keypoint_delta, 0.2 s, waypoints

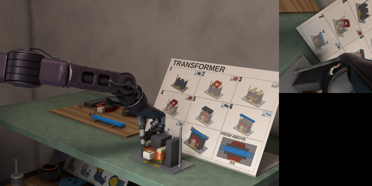R 46 393 1141, 19 96 -20, 71 0 71, 53, tips 13 -5 104, 13 82 105, 5 38 52, -8 36 47, -18 35 43. Base. Camera 454, 0 22 98, 100 -1 0

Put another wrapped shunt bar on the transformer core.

R499505500511499512489499490t500517502i500483501m500500500r500499501l500500500 B500500500
